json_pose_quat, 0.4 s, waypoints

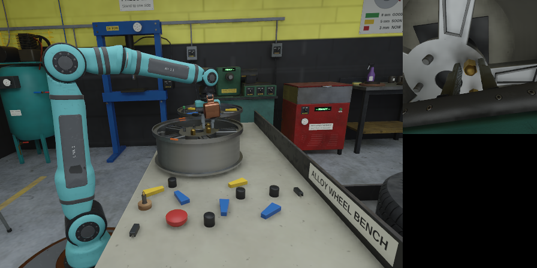R 565 -278 155, 0 0 -100, 60 -80 0, 31. Base. Camera -382 -809 435, 82 49 -28, 51 -86 -3
{"arm": {"position": [0.565, -0.278, 0.155], "rotation": [0.000, 0.949, 0.315, 0.000], "gripper": 0.031}, "base": [0.000, 0.000, 0.000]}

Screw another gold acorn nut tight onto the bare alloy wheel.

{"arm": {"position": [0.565, -0.277, 0.164], "rotation": [0.000, 0.950, 0.311, 0.000]}}
